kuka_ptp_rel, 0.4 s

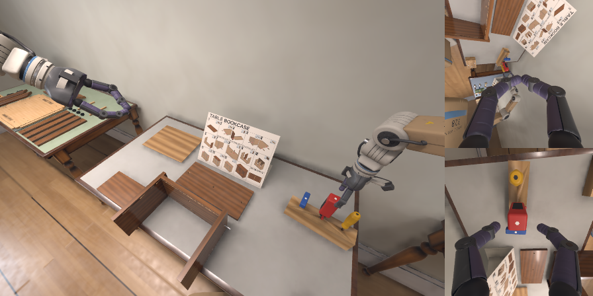R joints 94 43 -126 74 -58 12 -21, 430 -424 254, 0 0 -100, -80 60 0, 65, tips 0 -41 146, 0 40 146. L joints 98 48 -69 68 -84 32 -70, 499 259 567, 21 -71 -67, 94 -4 34, 0, tips 0 12 145, 0 -2 145. Torso joints 724. Base. Head 0 44. Camera 99 0 817, 72 0 -70, 0 -100 0

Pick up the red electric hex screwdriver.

R: PTP_REL {A1 -3.36, A2 -1.57, A3 0.74, A4 -4.03, A5 1.33, A6 0.06, A7 -1.72}
L: PTP_REL {A1 0.04, A2 -0.07, A3 -0.06, A4 -0.12, A5 -0.02, A6 0.02, A7 -0.05}
L: SET_thumb({thumb_x 0.0, thumb_y 3.9, thumb_z 1.4})
L: SET_index({index_x 0.0, index_y -5.2, index_z 3.0})
